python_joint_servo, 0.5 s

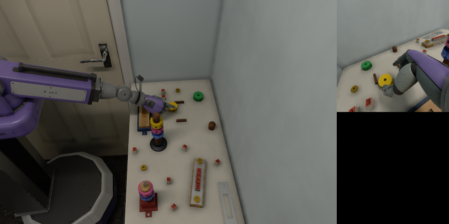R joints -3 67 4 -35 -12 100, 688 45 76, 56 48 -67, 65 -76 0, 40, tips 15 7 122, 15 88 122, 6 36 87, -8 31 78, -18 32 70. Torso joints 710. Base. Camera 590 -755 982, 8 63 -77, 99 -15 -2
arm.servo_j([-0.056, 1.169, 0.004, -0.607, -0.203, 1.744])
arm.gripper.move(0.040)
arm.move_thumb(0.015, 0.007, 0.122)
arm.move_index(0.015, 0.088, 0.122)
arm.move_middle(0.006, 0.036, 0.087)
arm.move_ring(-0.008, 0.031, 0.078)
arm.move_little(-0.018, 0.032, 0.070)
torso.move(0.710)
base.move(0.000, 0.000, 0.000)

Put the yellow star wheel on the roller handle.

arm.servo_j([-0.093, 1.115, 0.039, -0.895, -0.188, 2.053])
arm.move_ring(-0.009, 0.031, 0.077)
arm.move_little(-0.017, 0.032, 0.070)
